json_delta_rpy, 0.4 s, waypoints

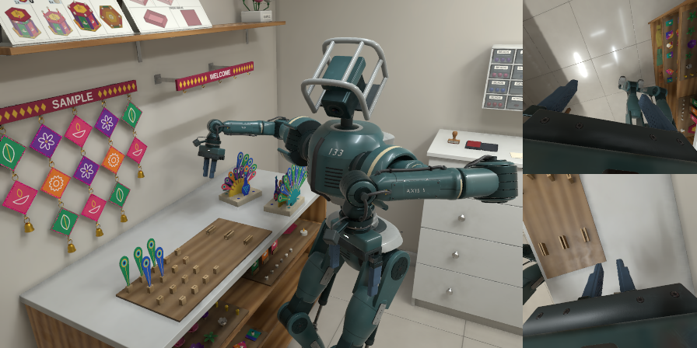R 275 -579 973, 28 12 -95, 43 -90 1, 24. L 362 408 1081, 0 0 -100, 0 -100 0, 110. Base. Camera 908 971 1632, -46 -80 -37, -86 51 -3

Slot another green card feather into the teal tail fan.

{"right": {"position": {"x": 113.5, "y": 93.9, "z": -18.2}, "rotation": {"roll": 1.0, "pitch": -1.7, "yaw": 2.9}}, "base": {"forward": -0.1, "left": 0.1, "turn_left": 0.0}}
